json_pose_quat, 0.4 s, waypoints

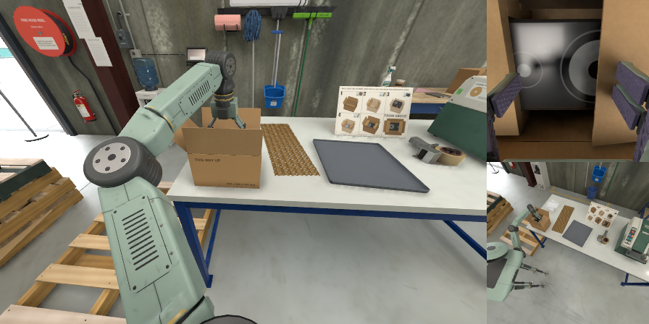R 814 -76 174, 14 -4 -99, -27 -96 0, 100. Base. Head -12 35. Camera 242 -18 455, 80 -17 -57, -21 -98 0
{"arm": {"position": [0.814, -0.076, 0.174], "rotation": [0.012, 0.988, -0.135, 0.070], "gripper": 0.100}, "base": [0.000, 0.000, 0.000], "head": [-0.208, 0.610]}

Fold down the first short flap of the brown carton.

{"arm": {"position": [0.813, -0.075, 0.168]}, "head": [-0.209, 0.610]}
